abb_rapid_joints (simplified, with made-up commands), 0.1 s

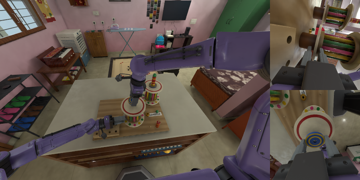R joints 154 11 36 104 0 -66 147, 454 -47 268, 0 17 -98, -100 0 0, 58. L joints 57 56 87 107 9 -31 -29, 442 26 80, 16 -98 -14, 2 -14 99, 24. Torso joints 781. Base. Camera 131 -11 661, 71 -10 -70, -14 -99 0
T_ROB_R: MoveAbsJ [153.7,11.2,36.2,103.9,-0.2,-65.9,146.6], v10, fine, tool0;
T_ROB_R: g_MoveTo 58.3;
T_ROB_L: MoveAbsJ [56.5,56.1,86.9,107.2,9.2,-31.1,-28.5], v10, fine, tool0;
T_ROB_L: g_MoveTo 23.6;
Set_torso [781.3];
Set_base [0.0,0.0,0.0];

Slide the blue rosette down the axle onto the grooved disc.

T_ROB_R: MoveAbsJ [152.8,10.8,35.6,104.8,-1.3,-63.6,145.8], v50, fine, tool0;
T_ROB_R: g_MoveTo 48.4;
T_ROB_L: MoveAbsJ [56.5,56.0,86.9,107.1,9.2,-31.2,-28.5], v10, fine, tool0;
